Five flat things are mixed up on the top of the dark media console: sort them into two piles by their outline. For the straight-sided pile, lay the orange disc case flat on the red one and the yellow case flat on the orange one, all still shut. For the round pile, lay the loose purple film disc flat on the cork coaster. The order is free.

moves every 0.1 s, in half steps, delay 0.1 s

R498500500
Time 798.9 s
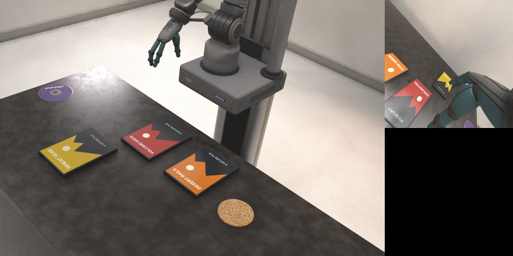C536 R499656542500600500429500429081t513490603i518589604m503590605e560593625

Rt500499500i500502500
Rt500493497i500508496m500505498
Rt498486492i500515491m500512493
Rt500483489i500520487m500517489
Rt499485488i500517487m500516488
Rt499491492m500511491
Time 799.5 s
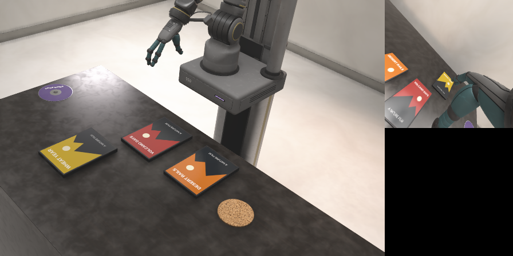C536 R499656542500600500429500429081t512475595i518603597m503602598e560593625

hold
Rt501498498
Rt502499499
R500500498500500498500
R502504492500504494500
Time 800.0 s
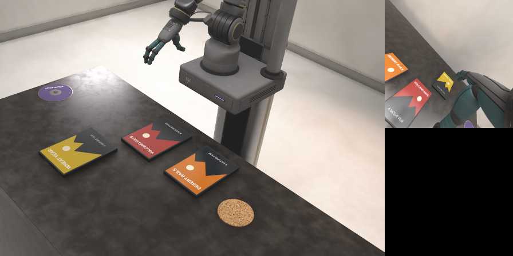C536 R499656542500600500429500429081t512469589i518610590m503610591e560593625

R507508482499510488500
R514516467501518480500e470492472
R521526455500526470500e458490458
R531536440502536464500e447490443
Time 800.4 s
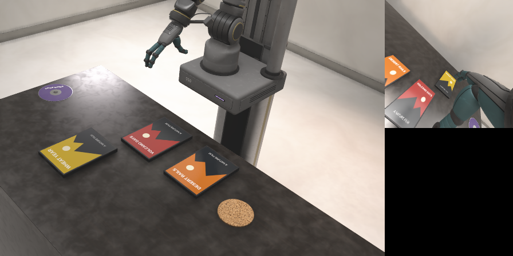C536 R501658538507600500425505434081t513469589i518610589m503610591e558592623

R538546428506546460500e442492425
R547558419512556457500
R555570415516564461500
R563584412520572465500
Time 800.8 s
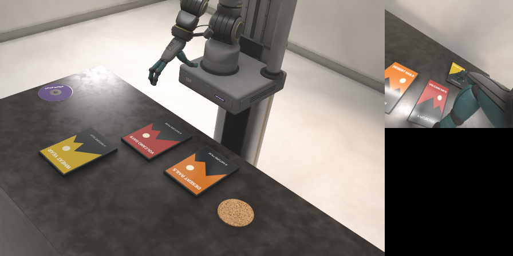C536 R508665527529596499414526455081t513469589i518610589m503610591e549591612

R571596414523578475500e468532368
R577606419525582485500e486544361
R582612429528584498500
R583616441527584510500
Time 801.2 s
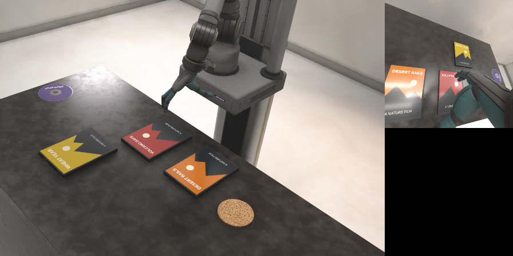C536 R521681513542591496409542499081t513469589i518610589m503610591e542595591

R582616455523580521500
R576612468520574529500
R571604480514566535500
R564594490510558539500
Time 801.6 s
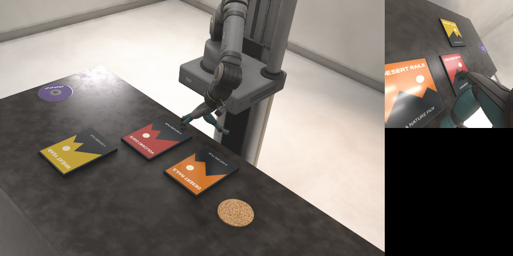C536 R533700505529596493415529543081t513469589i518610589m503610591e547606570

R554580499506548540500e553574443
R544564503502538536500e544564457
R532548506500528528500
R522532505499518520500
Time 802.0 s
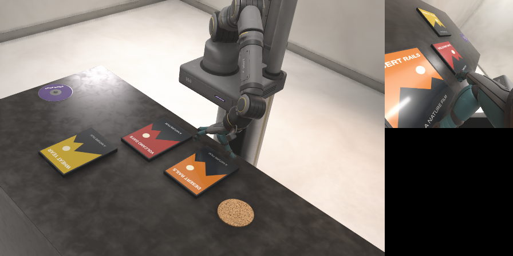C536 R541713505506600492425509566081t513469589i518610589m503610591e556619559

R512518503499510510500
hold
hold
hold
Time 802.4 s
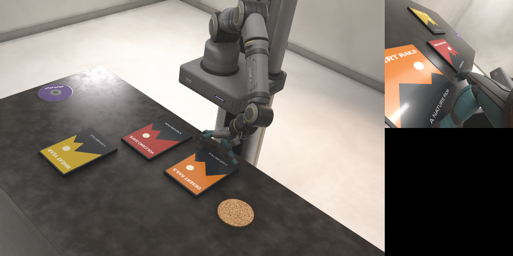C536 R544716505499600492429505570081t513469589i518610589m503610591e559623557

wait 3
R496498502
hold
hold
R498498500
hold
hold
R498508502
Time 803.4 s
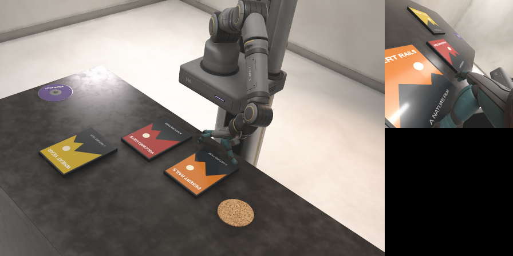C536 R543716505499600492429505570081t513469589i518610589m503610591e559623557

R498516502
R498526502
R500530500
R502528498
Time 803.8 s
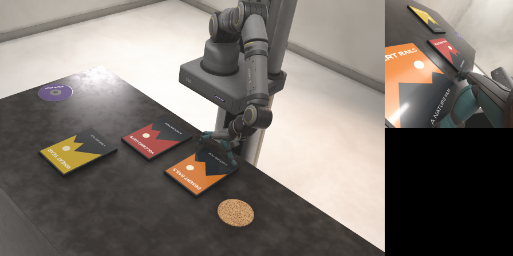C536 R543718505499600492429505570081t513469589i518610589m503610591e559624556

R502522498
R502514498
R500512498
hold
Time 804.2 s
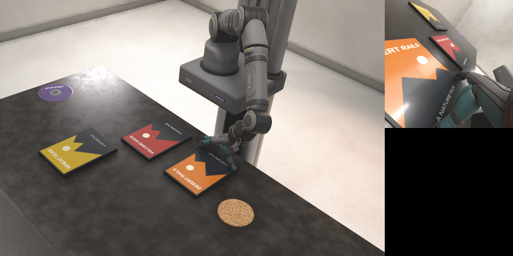C536 R544722505499600491429505570081t513468589i518610589m503610591e559627555

R500508500
hold
Ri500499501
hold
hold
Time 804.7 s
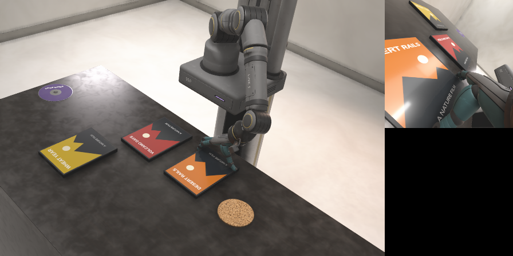C536 R544722505500600490429506570081t513468588i518611589m503611591e559627555

R500504500t500506506m500494505
R500502500t500511509m500489509
Rt500507507i500498501m500499500
Rt500504503i500496503m500499500
Rt500506504i500494504m500498499
hold
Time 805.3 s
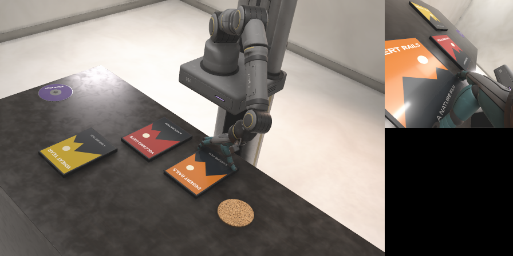C536 R544722505500600491429506570081t513470591i518610589m504609593e559626555

Rt500508505i500494504m500497501
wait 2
R500504500504500506500
R502500502509500510500
R504494502515500515500
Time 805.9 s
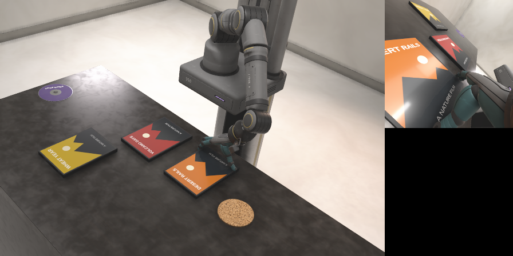C536 R544722505499600491429506570081t513470590i518609590m504608593e559627555

R506488502523500521500
R508484502528500526500
R508482502532500530500
R510480501532500532500
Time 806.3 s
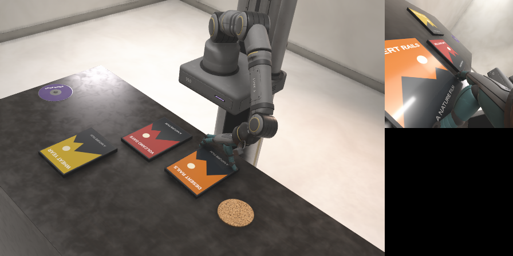C536 R545720505490600500429493570081t514470590i518609591m504607593e562631553

R510482501532500532500
R504484508532500530500
R495486514530500528500
R478490529525500523500
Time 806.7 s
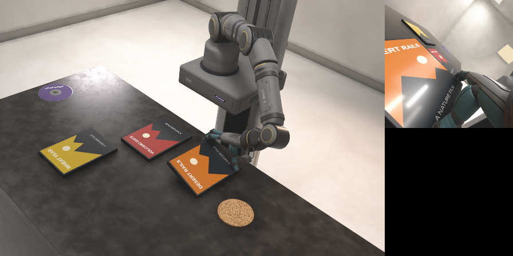C536 R546716505475596515432472568081t515470590i518608591m504607593e566642551

R458492542519500519500
R443494551517500517500
R435496558515500515500
R433498560515500513500i499495503
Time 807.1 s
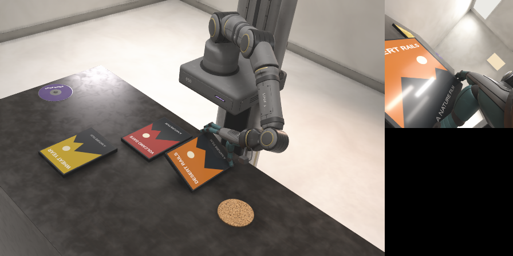C536 R541713510466591524436458564081t513470589i518608591m504607593e567642551

R431498560513500513500
R429498560513500513500
R431498560513500513500
R433498560513500511500e484478503
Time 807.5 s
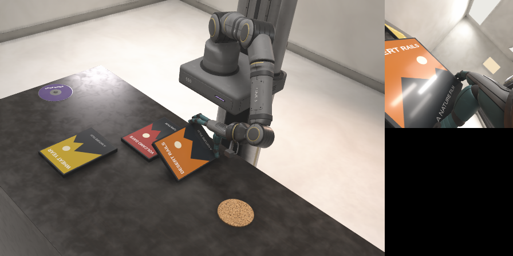C536 R531712519460587529438451562081t513470589i518608591m504607593e565635553

R437500556513500511500
R449500545511500509500
R462502534508500508500
R475502521
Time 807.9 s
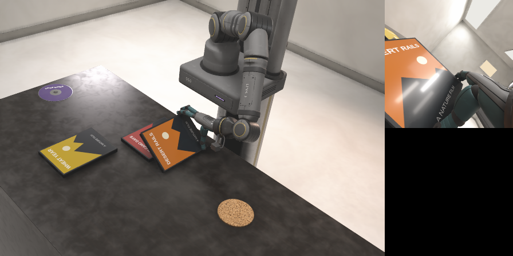C536 R521711528456584533440446559081t513470589i518608591m503607593e563631554

hold
hold
hold
R494504504504502504500
